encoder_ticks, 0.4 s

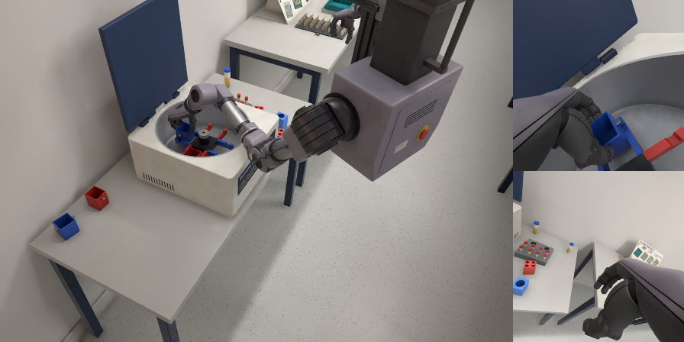R joints 32 41 123 43 -110 22, 504 -400 400, 0 -1 -100, 100 -1 0, 53, tips 15 13 124, 24 81 125, 5 81 125, -11 40 66, -27 38 59. L joints 33 -9 72 -25 -73 27, 654 245 158, -1 1 -100, -91 -42 0, 45, tips 16 -15 124, 23 -75 125, 5 -74 126, -12 -43 56, -28 -41 51. Torso joints 448. Base. Camera -453 833 1183, 53 -46 -71, -63 -78 4
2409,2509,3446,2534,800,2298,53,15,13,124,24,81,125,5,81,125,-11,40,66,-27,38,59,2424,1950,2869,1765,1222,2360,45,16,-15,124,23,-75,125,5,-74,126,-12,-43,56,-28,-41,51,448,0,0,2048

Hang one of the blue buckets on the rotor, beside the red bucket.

2409,2509,3445,2533,800,2298,53,15,13,124,24,81,125,5,82,125,-11,40,66,-27,38,59,2413,1953,2838,1762,1261,2377,30,17,-33,121,22,-66,123,5,-65,122,-12,-42,56,-28,-41,51,448,0,0,2048
